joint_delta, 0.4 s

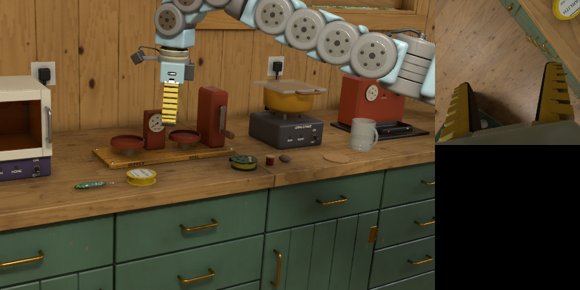R joints -66 34 14 2 -6 -37 155, 616 507 228, 2 2 -100, 88 -48 0, 92. Torso joints 337. Camera -519 1060 550, 82 -49 -29, -50 -86 6

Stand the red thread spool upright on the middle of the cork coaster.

R427489599515503509425497
